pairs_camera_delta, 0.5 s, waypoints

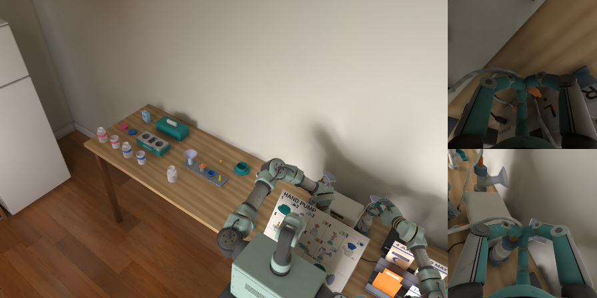R 705 257 1592, -19 -35 92, 98 -7 18, 0, tips 0 -10 132, 6 4 133, -4 4 133. L 469 374 1727, 4 71 70, -62 -54 57, 0, tips 0 12 132, 2 -1 132, -7 -5 131. Base. Camera 1468, 1 -75 -67

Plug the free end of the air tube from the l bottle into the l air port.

R: position x=-2 y=+8 z=+24 rotation rx=-1.4 ry=-0.1 rz=+0.0 grip=+30 thumb thumb_x=+0 thumb_y=+24 thumb_z=-22 index index_x=-30 index_y=-17 index_z=-39 middle middle_x=+29 middle_y=-18 middle_z=-40 | L: position x=+1 y=+0 z=+1 rotation rx=-0.1 ry=+0.0 rz=+0.1 grip=+13 thumb thumb_x=+0 thumb_y=-18 thumb_z=-14 index index_x=-23 index_y=+13 index_z=-24 middle middle_x=+21 middle_y=+13 middle_z=-21 | base forward=+0 left=+0 turn_left=+0.0
